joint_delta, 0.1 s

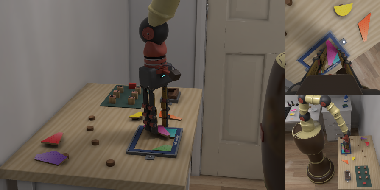R joints 19 14 68 73 -5 26 24, 483 -168 40, -5 -3 -100, -62 -78 5, 42. Torso joints 404. Base. Camera 330 1019 533, 16 -93 -32, -99 -16 -1

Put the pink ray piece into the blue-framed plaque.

R502502499499505501496497 B500500500
